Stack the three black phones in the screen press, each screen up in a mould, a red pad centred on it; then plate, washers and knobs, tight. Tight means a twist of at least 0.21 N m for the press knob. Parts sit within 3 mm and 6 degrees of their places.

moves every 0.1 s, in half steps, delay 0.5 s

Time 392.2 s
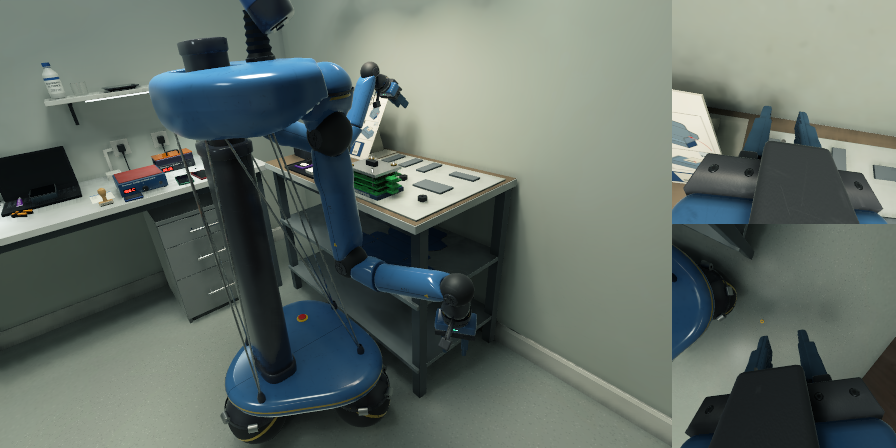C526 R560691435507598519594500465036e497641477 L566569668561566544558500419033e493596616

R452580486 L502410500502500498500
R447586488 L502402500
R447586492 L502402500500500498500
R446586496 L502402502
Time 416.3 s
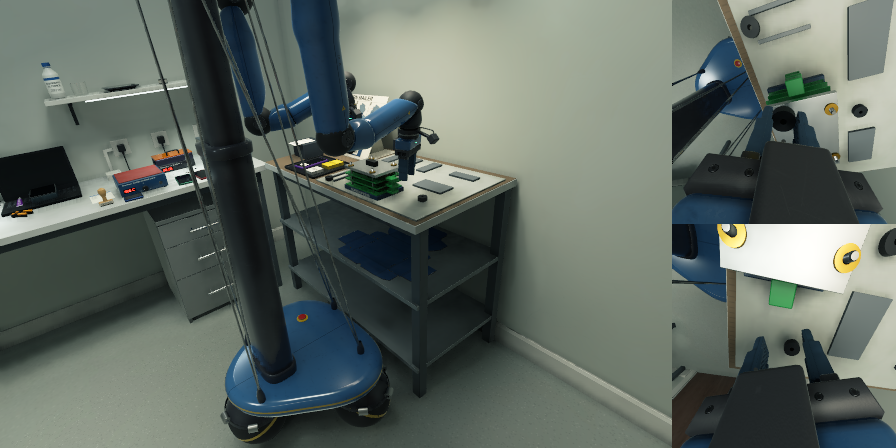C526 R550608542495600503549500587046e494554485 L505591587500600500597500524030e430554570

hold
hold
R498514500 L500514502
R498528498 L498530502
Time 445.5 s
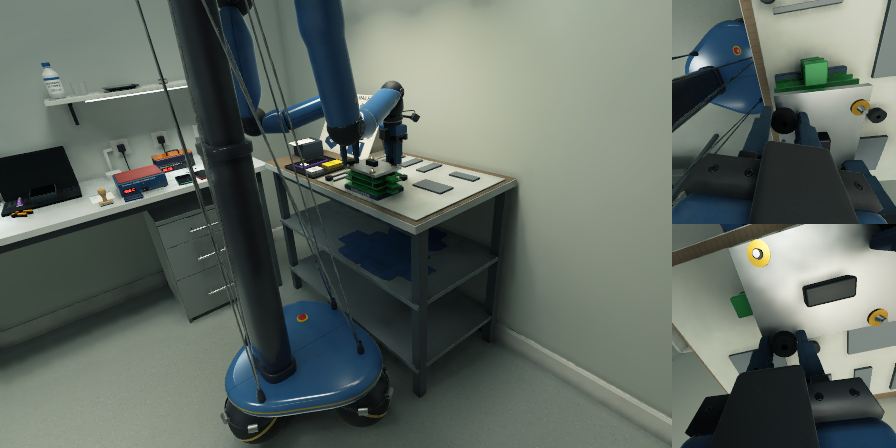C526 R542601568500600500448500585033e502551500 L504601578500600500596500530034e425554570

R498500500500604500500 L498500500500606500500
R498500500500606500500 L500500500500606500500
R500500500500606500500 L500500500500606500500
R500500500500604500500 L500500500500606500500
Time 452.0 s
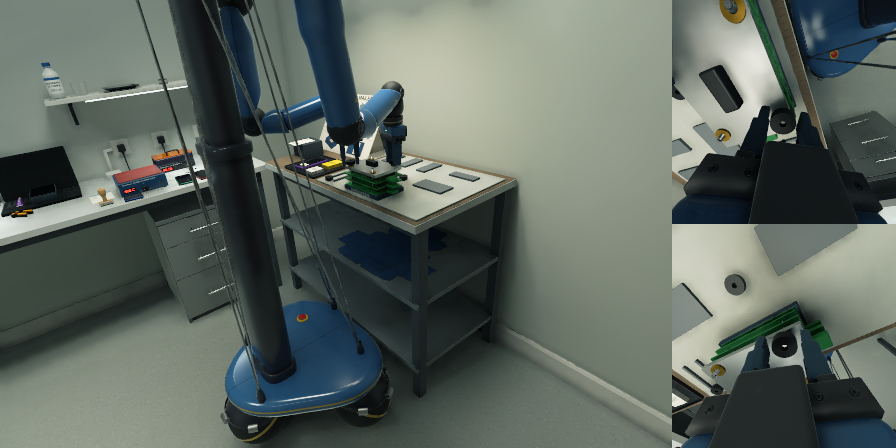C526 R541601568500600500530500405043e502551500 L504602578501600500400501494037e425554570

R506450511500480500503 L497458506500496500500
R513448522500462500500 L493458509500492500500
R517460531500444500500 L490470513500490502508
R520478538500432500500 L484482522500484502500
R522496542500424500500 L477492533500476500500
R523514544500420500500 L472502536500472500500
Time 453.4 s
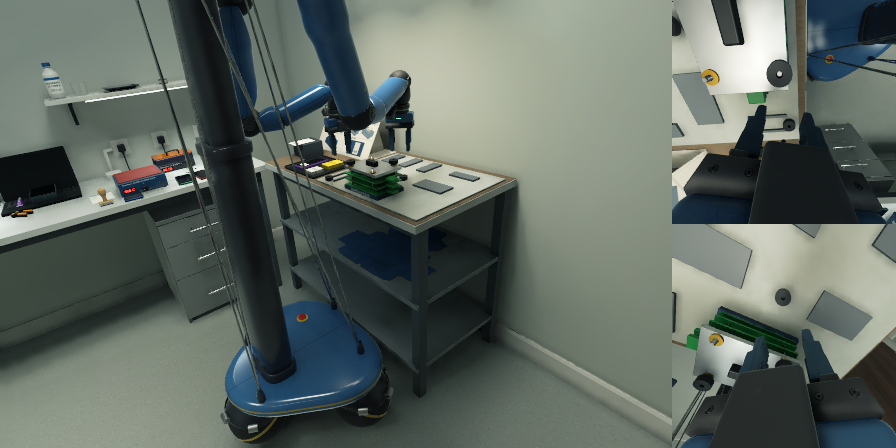C526 R550595583499600499595500469046e511545516 L496594589501600500406500466045e420553568

R500508500 L480532527500478500500
L490516515500488500500
L497504506502496500500
hold
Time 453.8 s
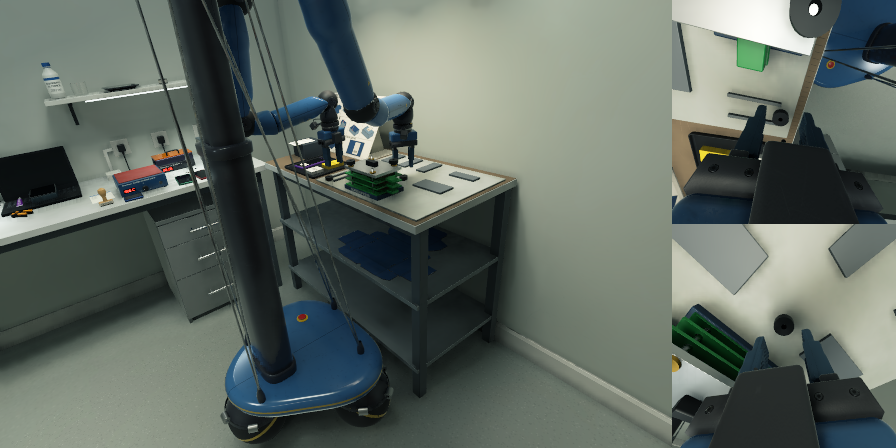C526 R553614590499600500600501510046e514541522 L487609602500600500423500436045e417553563

hold
R496514501 L498512498
R494528501 L494526497
R496532501 L496532497
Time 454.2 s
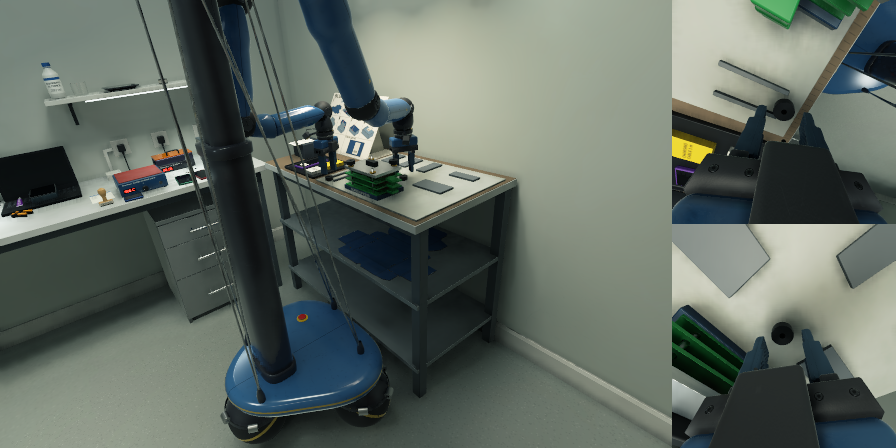C526 R554618590500600500599500514046e515541523 L482617608500600499436500423045e417553562

R500528502 L498528500
R500516500 L500516500
hold
hold
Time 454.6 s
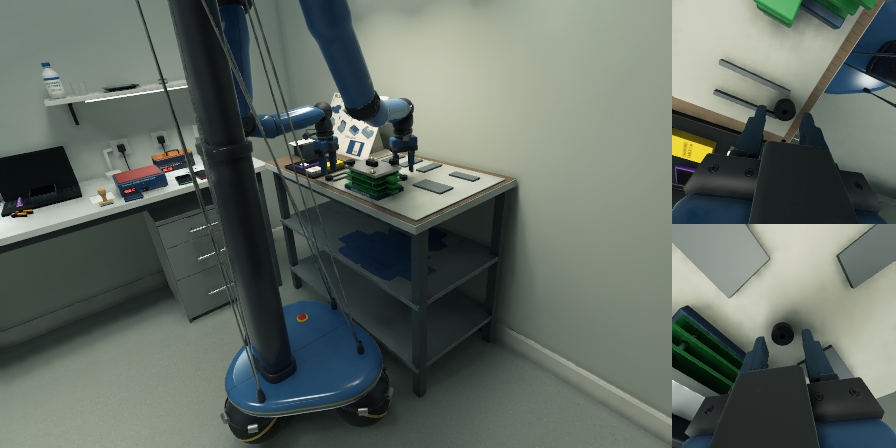C526 R553619590500600500599500514046e515541523 L482618608500600500436500423045e417553562

R500500500500500500474 L500498500500500500474
R500500500
hold
hold
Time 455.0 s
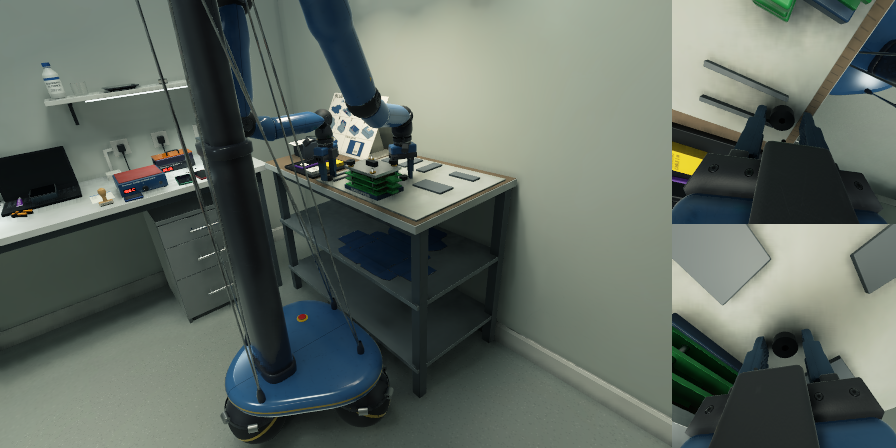C526 R553625591500600500599500514046e516539525 L481624608500600500436500423045e417553562

L500500500
hold
hold
hold
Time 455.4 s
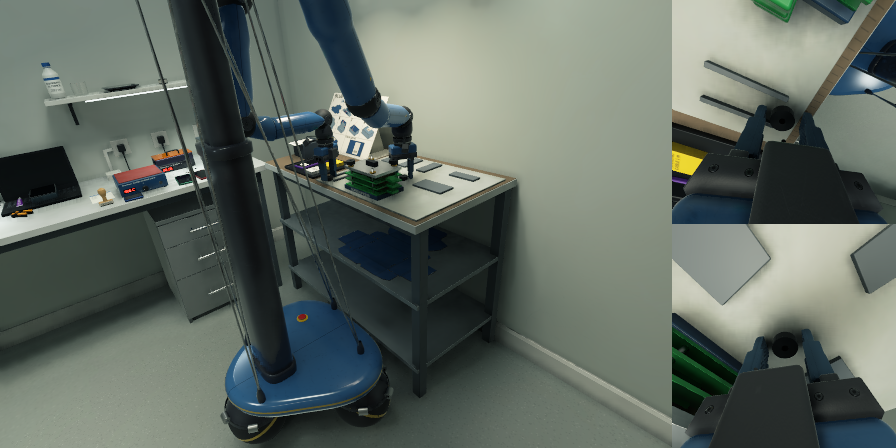C526 R553625591500600500599500514046e516539525 L481623608500600500436500423045e417553562

R495474493500496500500 L507476497500492500500
R490444488500492500500 L515448494500482500500
R483420481500488500500 L534430487500462500500
R478404474500484500500 L554424480500440500500
R476398472500480502500 L564426478500426500500
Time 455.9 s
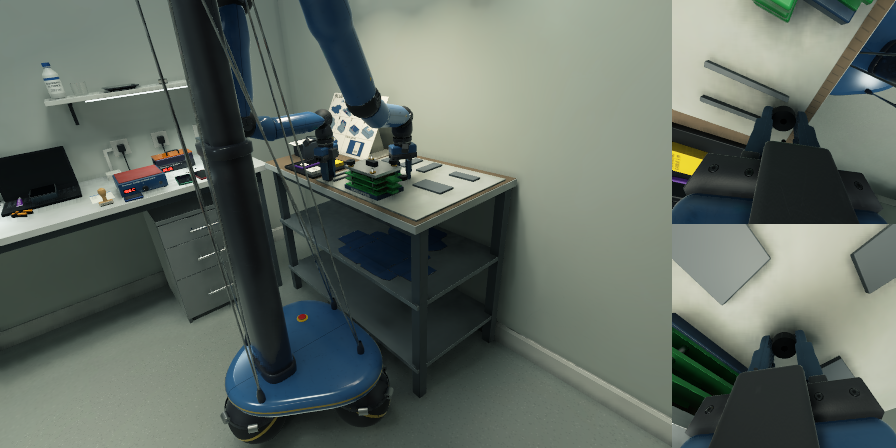C526 R553625591500600500599500514031e516539525 L481623608500600500436500423030e417553562

R473402467500478502500 L570430477498422500500
R460424455498468500500 L572440477498420500500
R449448439498458500500 L570450477498420500500
R439470426498450502500 L571460475500420500500
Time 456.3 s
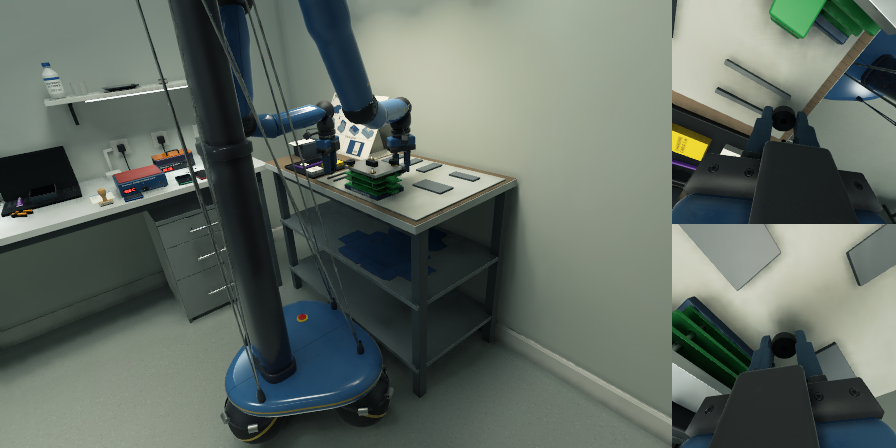C526 R551614588501600500598500519031e512543519 L485614607500600501449501414030e418553563

R430486418500444502500 L569466474500420500500
R428494418500444500500 L568472476500420500500
R433496423500446500500 L564478478500426498500
R447498439498458502500 L551484484500442498500
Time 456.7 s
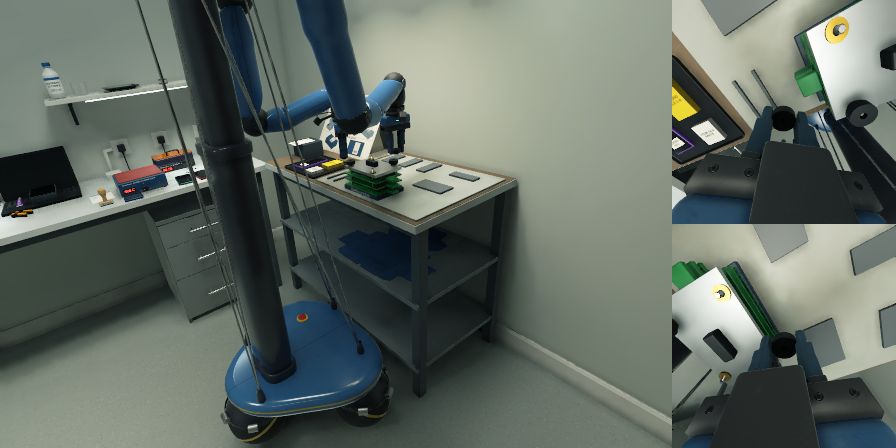C526 R544594581501600500593499537031e506548511 L500599602500600501504501400030e428554570

R464498458498470502500 L534488489498460500500
R481500479500484500500 L517494495498480500500
hold
hold
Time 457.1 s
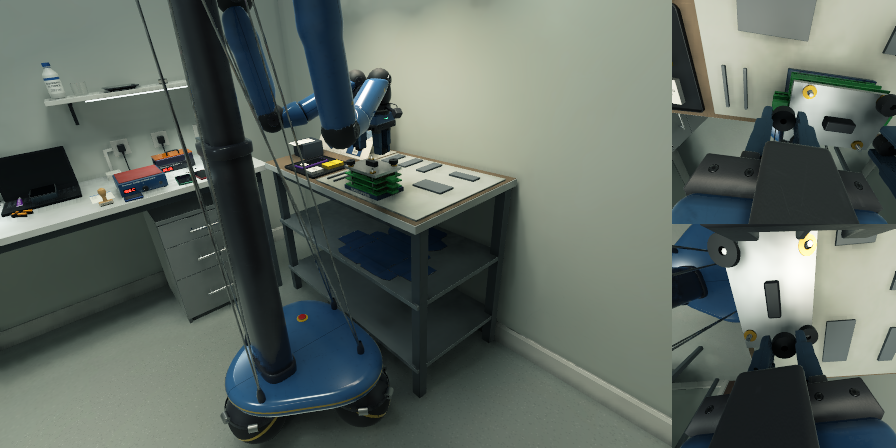C526 R530590564501600500571499570031e497553494 L516591596499600500560501420030e442553574

hold
R500514500 L500514500
R500528502 L500530500
R500532502 L500534500
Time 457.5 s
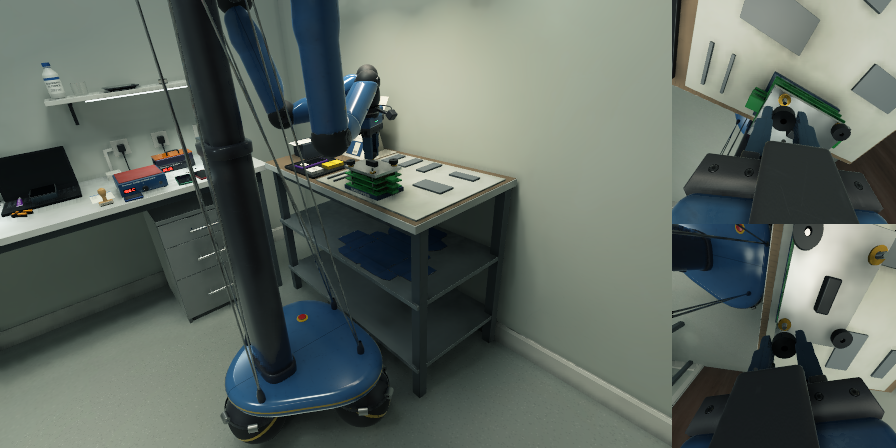C526 R521590554500600500553500585031e492554483 L524588593499600500582500442030e449551575

R500530502 L500528500
R500522502 L500522500
R500514500 L500516500
R500514500 L500514500
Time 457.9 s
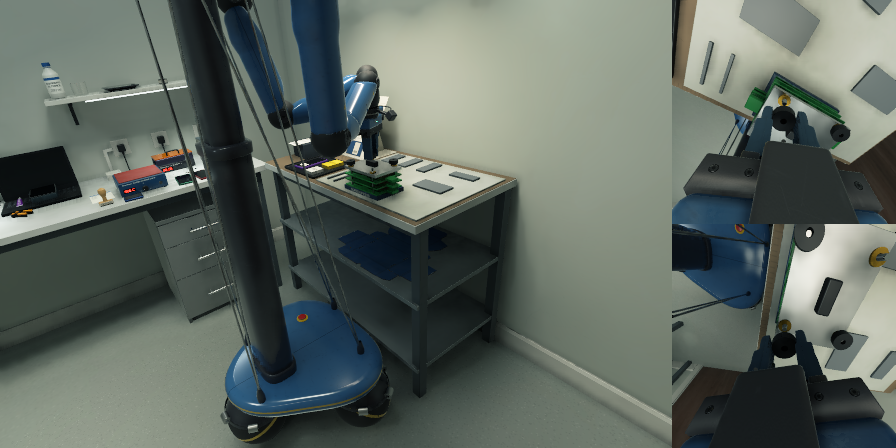C526 R521591554500600500552500585031e491554483 L524590593500600500582500443030e449551575

R500516500 L500516500
L500510500
R498502500
hold
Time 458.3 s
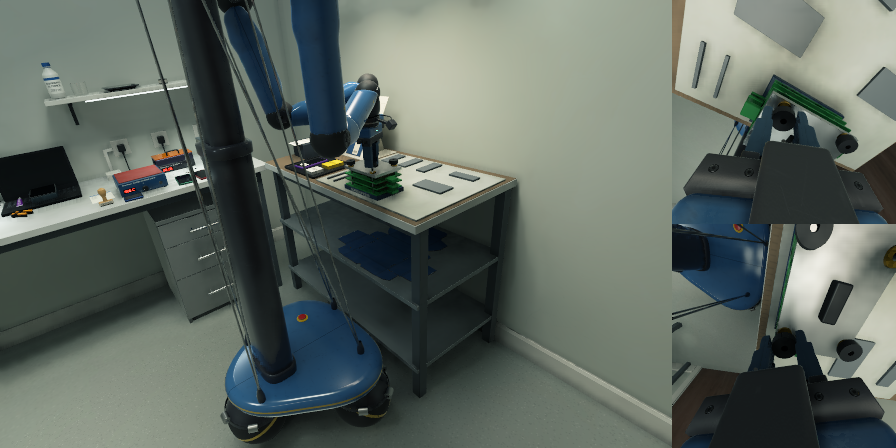C526 R521598555500600500552500585031e491554482 L524596593500600500582500443030e448552575

hold
R500500502500544502500 L500504500500544500500
R500500502500588502500 L500504500500588500500
R500500502500604500500 L502504500500604500500
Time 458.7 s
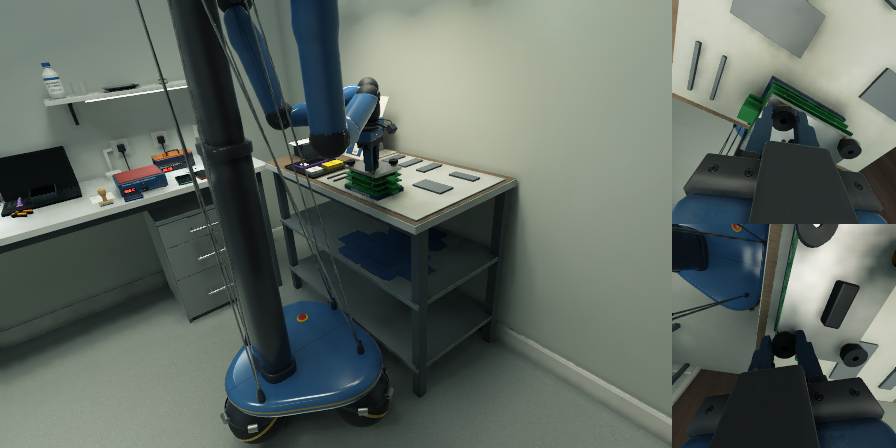C526 R521600554500600500552499585031e491554481 L524599593500600500582500443030e447552575

R500500502500606500500 L502504500500606500500
R502500500500606502500 L502504500500606500500
R502500500500604502500 L502504500500606500500
R502500500500604500500 L500504500500608498500
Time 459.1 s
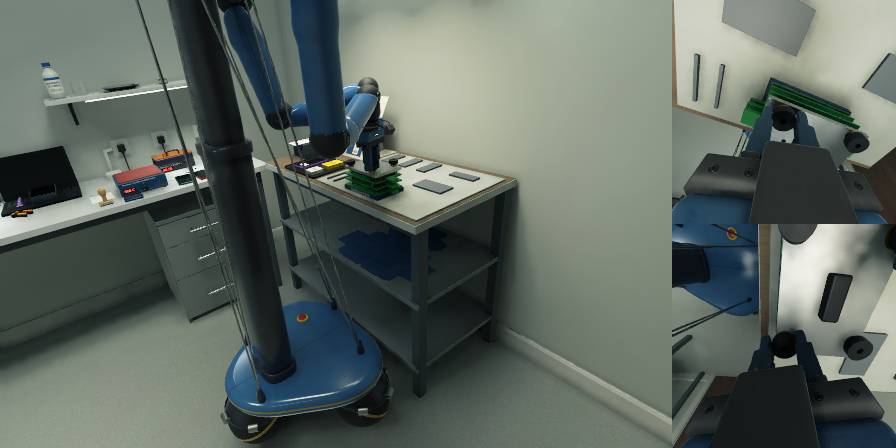C526 R521600554500600500570500571031e491554481 L524599593500600500567500426030e447552575

R502500500500606500500 L500504500500606498500
R502500498500606500500 L500504500500606500500
R502500498500606500500 L500504500500606500500
R500500498500606500500 L500504500500608500500
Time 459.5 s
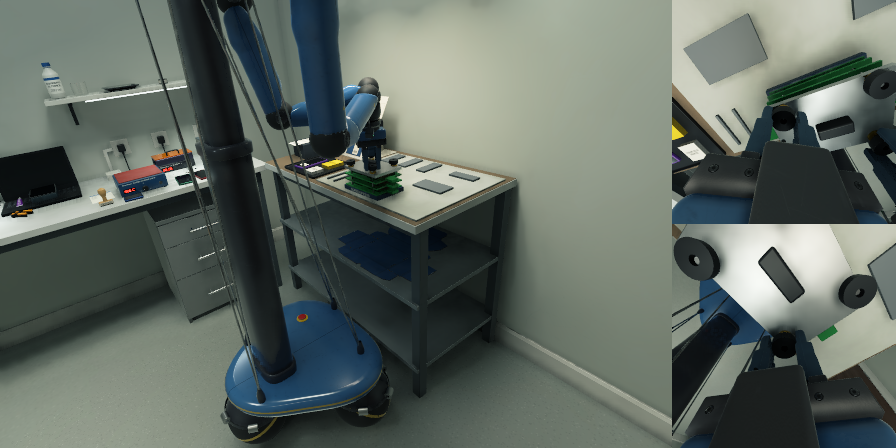C526 R521600554500600500600500500031e491554482 L524599593500600500495500400030e448552575

R500500498500604500500 L500504500502608500500
R500500498500604500500 L500504500500606500500
R501500496502606500500 L500504500500606500500
R501500496500606500500 L500504500500606500500
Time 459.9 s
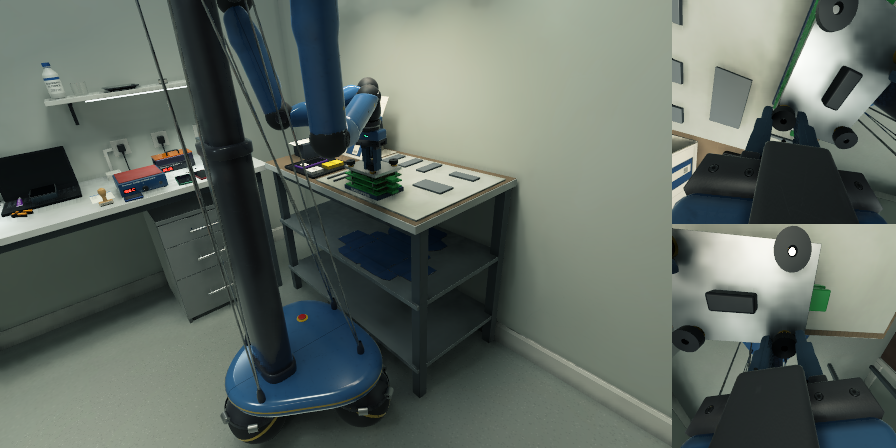C526 R522600554500600500570500428031e491554482 L524599593500600500425500434030e447552574

R499500496500606500500 L500504500500606500500
R498500498500604500500 L500504500500606500500
R498500498500598500510 L500504500500602500510
R498500498500568500507 L500504500500570500508
